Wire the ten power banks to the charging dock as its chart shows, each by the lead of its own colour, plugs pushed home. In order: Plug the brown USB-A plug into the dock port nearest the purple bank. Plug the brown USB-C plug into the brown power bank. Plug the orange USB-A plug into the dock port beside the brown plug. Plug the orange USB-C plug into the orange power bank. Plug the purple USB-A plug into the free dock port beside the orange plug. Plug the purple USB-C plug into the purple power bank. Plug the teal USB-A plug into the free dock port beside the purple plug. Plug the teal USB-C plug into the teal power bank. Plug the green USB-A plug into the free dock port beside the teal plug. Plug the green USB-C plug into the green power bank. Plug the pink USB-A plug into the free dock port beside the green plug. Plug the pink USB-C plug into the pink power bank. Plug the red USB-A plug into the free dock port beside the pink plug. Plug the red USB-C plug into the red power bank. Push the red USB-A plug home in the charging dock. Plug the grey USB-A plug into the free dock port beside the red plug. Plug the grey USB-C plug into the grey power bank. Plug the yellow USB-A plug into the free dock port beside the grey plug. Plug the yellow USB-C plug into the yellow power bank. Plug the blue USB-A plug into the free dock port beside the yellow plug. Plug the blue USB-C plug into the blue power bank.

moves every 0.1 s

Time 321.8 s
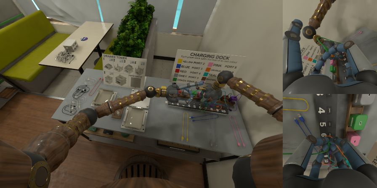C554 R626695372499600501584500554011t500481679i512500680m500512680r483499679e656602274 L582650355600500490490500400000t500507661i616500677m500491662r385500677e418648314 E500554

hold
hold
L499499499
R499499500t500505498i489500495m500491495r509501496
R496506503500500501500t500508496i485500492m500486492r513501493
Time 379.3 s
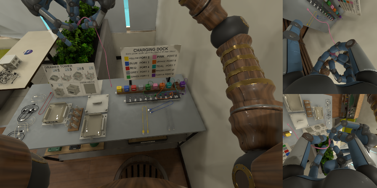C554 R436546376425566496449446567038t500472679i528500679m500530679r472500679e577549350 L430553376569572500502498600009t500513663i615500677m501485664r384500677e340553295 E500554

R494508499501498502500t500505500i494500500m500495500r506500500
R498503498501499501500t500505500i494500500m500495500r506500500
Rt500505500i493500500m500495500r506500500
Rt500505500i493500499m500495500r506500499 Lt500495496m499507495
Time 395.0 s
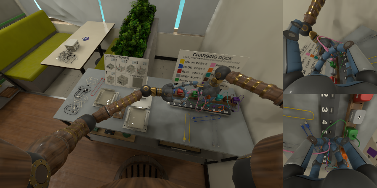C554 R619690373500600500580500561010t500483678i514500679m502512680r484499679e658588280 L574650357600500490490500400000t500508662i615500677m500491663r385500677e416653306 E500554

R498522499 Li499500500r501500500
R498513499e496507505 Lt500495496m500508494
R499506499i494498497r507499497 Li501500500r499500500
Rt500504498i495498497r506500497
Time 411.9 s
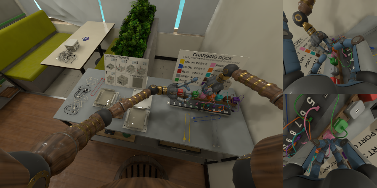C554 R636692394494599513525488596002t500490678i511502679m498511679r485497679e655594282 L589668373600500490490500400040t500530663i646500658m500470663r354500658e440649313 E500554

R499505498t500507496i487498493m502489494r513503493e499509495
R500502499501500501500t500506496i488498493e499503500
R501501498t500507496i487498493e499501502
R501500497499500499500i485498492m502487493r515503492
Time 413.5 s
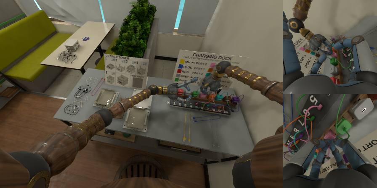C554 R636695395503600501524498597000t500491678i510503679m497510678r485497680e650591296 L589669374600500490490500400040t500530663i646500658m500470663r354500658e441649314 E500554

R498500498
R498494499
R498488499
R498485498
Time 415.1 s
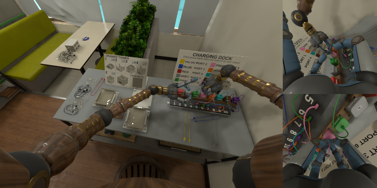C554 R636693394501598518529483594001t500490678i511502679m497511679r485497679e656593283 L589668373600500490490500400040t500530663i646500658m500470663r354500658e440649313 E500554

R499505498t500509494i484498490m503485491r517503490
R499502499501500500500t500509495
R500502498
R501502497499500499500
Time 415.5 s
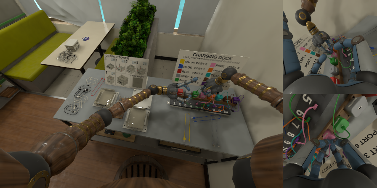C554 R637694393499598520529481594001t500491678i510503679m497511678r486497679e656595280 L589668374600500490490500400040t500530663i646500658m500470663r354500658e440649313 E500554

R501502498497500498500
R500503500494499497500
R498503502491499496500e489492530
R497504503490500495500
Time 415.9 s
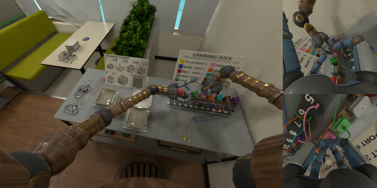C554 R637694394503599513527487595000t500491678i510503679m497511678r486497679e655592287 L589668374600500490490500400040t500530663i646500658m500470663r354500658e440649314 E500554

R497505503491500494500
R498506501493500495500
R498506500495500496500
hold
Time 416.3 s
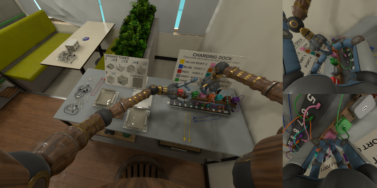C554 R636694395509600504527494596000t500491678i510503679m497511678r486497679e651590296 L589668374600500490490500400040t500530663i646500658m500470663r354500658e441649313 E500554

hold
hold
R499504498499497500500
R499501498499493501500
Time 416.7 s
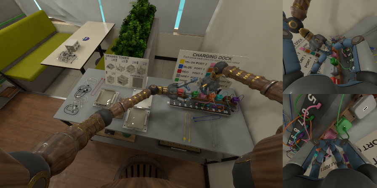C554 R636694395510599503526495596000t500491678i510503678m497511678r486497679e651590297 L589668374600500490490500400040t500530663i646500658m500470663r354500658e441649314 E500554

R499501498500491501500
R499502498500491500500
R498502498500491500500
R498503498500492500500
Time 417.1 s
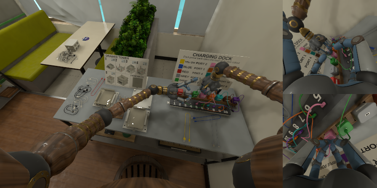C554 R636694395509600504512495599000t500491678i510503678m497511678r486496679e651590295 L589668373600500490490500400040t500530663i646500658m500470663r354500658e440649313 E500554

R499504498500495500500
R499505498
hold
hold
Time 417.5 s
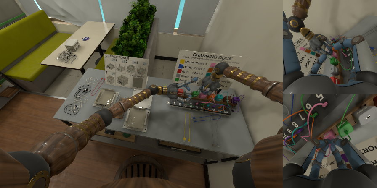C554 R636695395508600504508495600000t500491678i510503678m497511678r486496679e651590295 L589668374600500490490500400040t500530663i646500658m500470663r354500658e441649314 E500554

hold
R499503499500514500500e495502508
R499501499500526500500
R499501499499523500500
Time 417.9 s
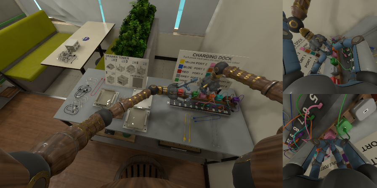C554 R636695395509600503527495596000t500491678i511503679m498511678r486497679e651590296 L589669374600500490490500400040t500530663i646500658m500470663r354500658e441649313 E500554

R499501499499515500500
R499502499500510500500
R499503498500508500500
R499504498
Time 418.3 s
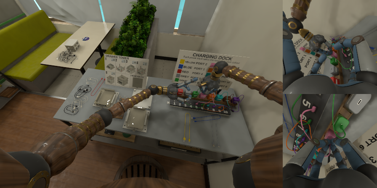C554 R636695395509600501543495590001t500490678i511502679m499511678r486498679e650591297 L589669373600500490490500400040t500530663i646500658m500470663r354500658e440649313 E500554

R499505499
hold
R499505498500501500500
hold
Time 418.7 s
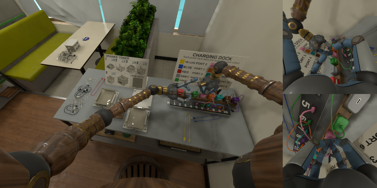C554 R636695395509600501544495590001t500490678i511501679m499511678r486499679e650592297 L589669374600500490490500400040t500530663i646500658m500470663r354500658e441649314 E500554

hold
R499504498500497500500
R499502498500494500500
R499500498500492500500e499498504
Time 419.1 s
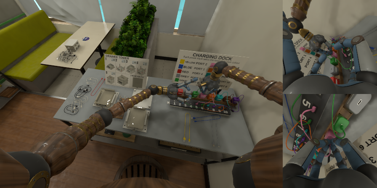C554 R636695395510600501540495591001t500490678i511502679m499511678r486498679e650591296 L589669374600500490490500400040t500530663i646500658m500470663r354500658e441649313 E500554

R499497498499490500500
R499493498500490500500
R499488498500492500500
R499485498t500506497i487498494m502489494r512502494
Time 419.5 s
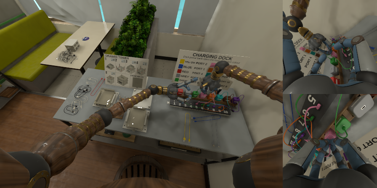C554 R636692394509600502527495596001t500490678i511502679m498511678r486498679e651588295 L589668373600500490490500400040t500530663i646500658m500470663r354500658e440649313 E500554

R499487499
R499493499
R499497499
hold
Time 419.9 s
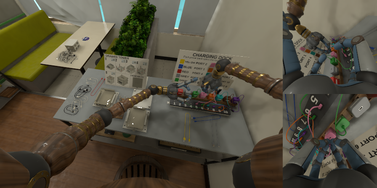C554 R636689394509600502527496596002t500490679i511502680m498511679r485498679e651587295 L589668373600500490490500400040t500530663i646500658m500470663r354500658e440649313 E500554

hold
hold
R500501498506499506500
R501504496511499511500e511517471
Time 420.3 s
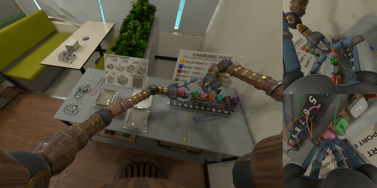C554 R636690394503600507526492596002t500490679i511502680m498511679r485498679e653588292 L589668373600500490490500400040t500530663i646500658m500470663r354500658e440649312 E500554

R502509493513500511500e511521464
R501510495513501508500t500508495i485498491m502487492r515502492e507522468
R500509497509500505500t500509495i483498490m502485492r516502491e503517481
R499506498t500509494m502484491r517502490
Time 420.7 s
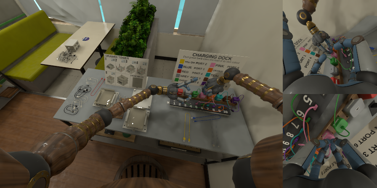C554 R636694394493597522528481594001t500490678i511502680m498511679r486498679e656595279 L589668374600500490490500400040t500530663i646500658m500470663r354500658e440649314 E500554

R499502498i483498490
R501500497
R502500497499500499500m502485491
R501500497497500498500
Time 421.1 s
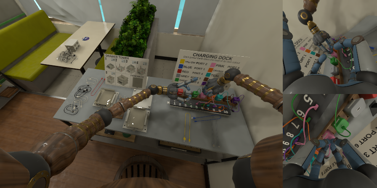C554 R637694393494598521528481594001t500490678i511502680m498511679r486497679e657596278 L589668373600500490490500400040t500530663i646500658m500470663r354500658e440649313 E500554

R500501499494500497500
R498502502491500495500
R497503504490500494500
R496503503491500494500
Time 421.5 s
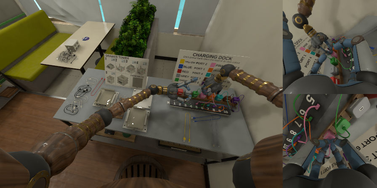C554 R637694394500600510526491596001t500490678i511502680m498511679r486497679e654593287 L589668373600500490490500400040t500530663i646500658m500470663r354500658e440649313 E500554

R497504501493500495500
R498505500495500496500
hold
hold
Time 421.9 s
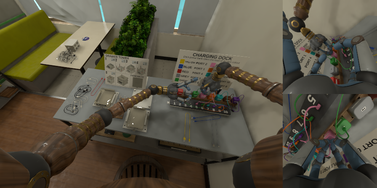C554 R636695395504600504526495596001t500490678i511502679m498510679r486497679e651591294 L589668373600500490490500400040t500530663i646500658m500470663r354500658e440649313 E500554

hold
hold
R500504499500500501500
R500506499
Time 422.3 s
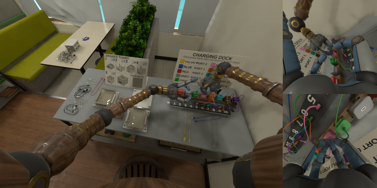C554 R636695395504600504526495596001t500490678i511502679m498510679r486497679e651592294 L589668374600500490490500400040t500530663i646500658m500470663r354500658e440649314 E500554

R499508498
R499508498
R499509498
R499509499
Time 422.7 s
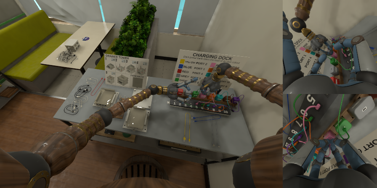C554 R636696395503600504526495596000t500490678i510502679m498510678r486497679e651593294 L589668374600500490490500400040t500530663i646500658m500470663r354500658e441649314 E500554

hold
R499503498
R499501498
R499500499
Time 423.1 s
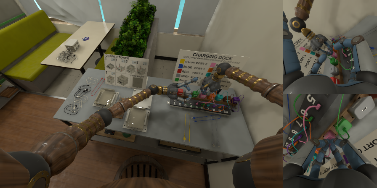C554 R636696395503600504526495596001t500490678i511502679m498510678r486497679e651592293 L589668374600500490490500400040t500530663i646500658m500470663r354500658e440649314 E500554

hold
hold
R499500498t500509495i484498490r516503491 L490496497504501503500t500497500m500503500
Rt500500498i494498494m502495495r507503495 L480494495508502506500t500495500m500505500
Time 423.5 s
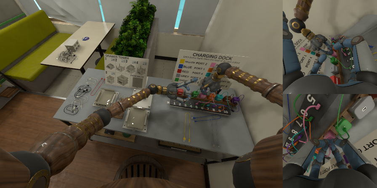C554 R636696395503600504526495596001t500490678i511502679m498510679r486497679e651592293 L586668373599504490490504401038t500528663i646500658m500471663r354500658e438649314 E500554

R499499498t500484501i514498500m502513500r490503499 L468491492513503510500t500495500e466495504
R499498499t500472503i523498501m502525500r477503500 L459490489517504514500t500495500m500505500e456491506
R498493499t500480501i525498501m502526501r476503501e498495505 L451487489520504517500t500500499m500502499e447480513
R498488499t500486500i524499500r479501501 L446486488521506519500t500495497i496500503m500508495r504500503e443469519
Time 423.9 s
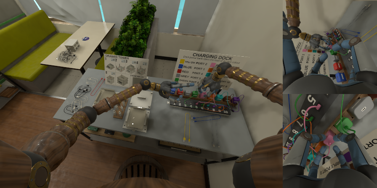C554 R636695394503600504526495596047t500466679i532500679m500533678r466500678e651591293 L568664369596527490482526405028t500524662i646500658m500476662r354500658e418646315 E500554

R499480499i518499499m500509501r486501500 L442486487521508520500t500499500i500501500m500502499r501500500e443459523
R500472499i513500499m500503501 L439487486521509522500t500495498i496500503m500508496r504500503e445451524
R500461497i506500500r494500501 L436486487520511523500t500492495i492500506m500511493r506500505e450445522
R499452494i496500501r499500501 L435486488518512523500t500500501i501500499m500500501r498500499e457443520
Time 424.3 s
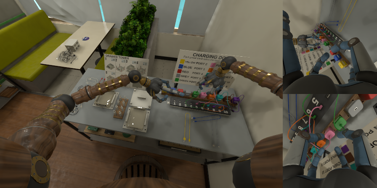C554 R636684394504600504526495596056t500462679i546500678m500538679r456500678e654585291 L545660364583555492463544418015t500519660i641500661m500484658r359500661e393627323 E500554

R498444491i493500501r504500501 L436486489514513522500t500503503i505500496m500494505r496500497e464443518
R496438488i493500501r506500500 L437486490512514522500e470444515
R494435486499499501500 L437487492509516521500e476445513
R490436486499498502500r503500500 L438487493506517520500r499500499e481447511
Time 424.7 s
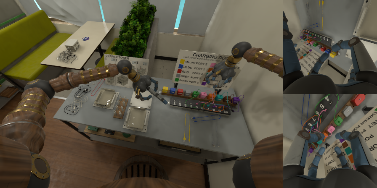C554 R635654389503600505525495597056t500462679i539500679m500538679r461500679e659570286 L513655360558581491432541439023t500521662i646500657m500478663r355500658e377604328 E500554

R481440488499495504500 L437487494504518520500e485451509
R471443491499492506500 L437487496502520519500e488454507
R463446493499490508500 L437488498498522518500e492460506
R459447494499488509500 L437488500495524516500e498463507
